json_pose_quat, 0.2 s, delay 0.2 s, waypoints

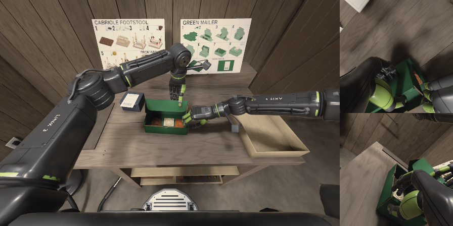R 420 -99 945, 5 36 -93, 7 93 36, 27, tips 15 26 124, 25 70 126, 6 68 125, -10 40 68, -22 39 59. L 507 -51 1019, -46 3 -89, -88 6 46, 47, tips 15 -17 124, 21 -78 126, 4 -79 126, -13 -79 122, -28 -81 110. Base. Head 0 49. Camera 101 -2 1405, 66 0 -75, 0 -100 0
{"right": {"position": [0.420, -0.099, 0.945], "rotation": [0.017, 0.039, 0.982, 0.184], "gripper": 0.027, "thumb": [0.015, 0.026, 0.124], "index": [0.025, 0.070, 0.126], "middle": [0.006, 0.068, 0.125], "ring": [-0.010, 0.040, 0.068], "little": [-0.022, 0.039, 0.059]}, "left": {"position": [0.507, -0.051, 1.019], "rotation": [0.164, 0.663, -0.710, -0.172], "gripper": 0.047, "thumb": [0.015, -0.017, 0.124], "index": [0.021, -0.078, 0.126], "middle": [0.004, -0.079, 0.126], "ring": [-0.013, -0.079, 0.122], "little": [-0.028, -0.081, 0.110]}, "base": [0.000, 0.000, 0.000], "head": [-0.002, 0.851]}

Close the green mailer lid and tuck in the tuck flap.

{"right": {"position": [0.402, -0.147, 0.971], "rotation": [0.027, 0.091, 0.976, 0.194], "gripper": 0.026, "index": [0.025, 0.068, 0.126], "ring": [-0.010, 0.040, 0.067], "little": [-0.021, 0.039, 0.058]}, "left": {"position": [0.506, -0.051, 1.014], "rotation": [0.165, 0.665, -0.707, -0.175], "gripper": 0.032, "thumb": [0.018, -0.027, 0.123], "middle": [0.004, -0.079, 0.125]}, "head": [0.000, 0.848]}
